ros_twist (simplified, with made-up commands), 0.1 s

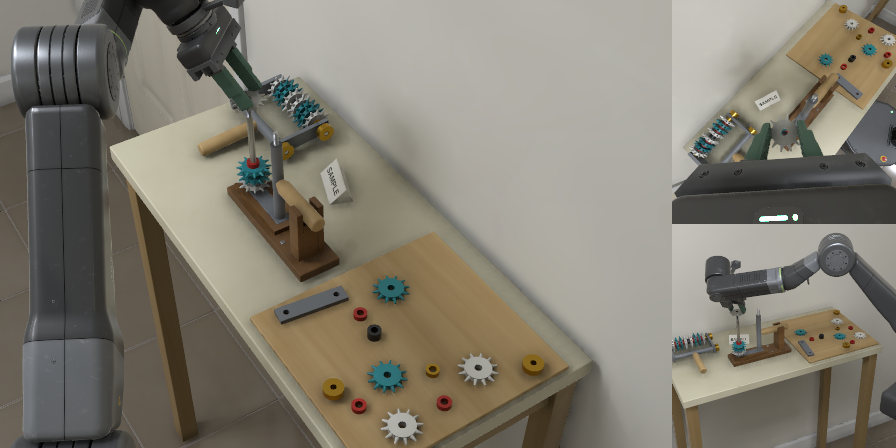R 675 289 216, 22 -50 -84, -91 -41 0, 37. Camera -207 -527 1102, 58 43 -70, 59 -80 0

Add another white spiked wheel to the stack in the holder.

twist: {linear: {x: 0.002, y: 0.004, z: -0.021}, angular: {x: 0.00, y: 0.00, z: 0.00}}
gripper: {position: 0.027}
